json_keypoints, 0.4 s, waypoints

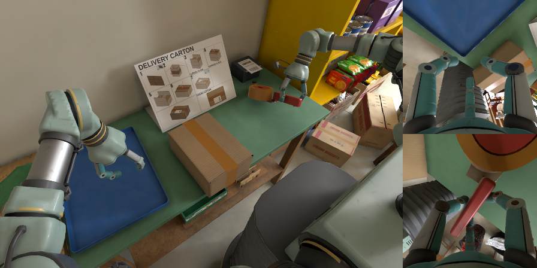R 493 -338 113, -16 50 -85, -17 -87 -47, 46, tips 0 -10 148, 28 22 145, -41 23 145. L 499 336 223, 0 -18 -98, 94 -32 6, 50, tips 0 32 147, 29 -16 147, -29 -16 147. Base. Camera 125 335 733, 52 -35 -78, -57 -82 -2
{"right": {"points": [511.7, -397.2, 215.8, 498.3, -309.1, 128.9, 486.9, -366.3, 97.8], "thumb": [0.0, -10.3, 147.8], "index": [28.2, 22.0, 145.2], "middle": [-40.9, 23.4, 145.4]}, "left": {"points": [498.9, 357.2, 341.2, 532.0, 324.9, 225.1, 466.0, 347.5, 221.1], "thumb": [0.0, 32.5, 146.7], "index": [28.6, -16.3, 146.8], "middle": [-29.2, -16.2, 147.1]}, "base": [0.0, 0.0, 0.000]}

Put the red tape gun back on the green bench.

{"right": {"points": [490.1, -405.9, 189.0, 475.6, -351.8, 79.8, 480.3, -400.9, 66.8], "thumb": [0.0, 5.5, 138.9], "index": [31.1, 9.2, 144.0], "middle": [-39.4, 15.8, 145.3]}, "left": {"points": [498.9, 357.4, 341.4, 531.8, 325.1, 225.3, 466.1, 347.6, 221.3], "thumb": [0.0, 32.3, 146.6], "index": [28.5, -16.2, 146.7], "middle": [-29.3, -15.6, 147.0]}, "base": [0.1, 0.0, 0.000]}
